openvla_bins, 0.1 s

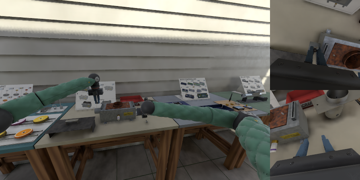R 52 196 741, -13 41 90, 99 -4 16, 45. L -332 106 794, 0 95 31, 98 -6 17, 13. Base. Camera 496, 0 -95 -31

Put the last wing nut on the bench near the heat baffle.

128 128 128 128 128 128 104 112 138 132 128 103 119 1 128 128 128
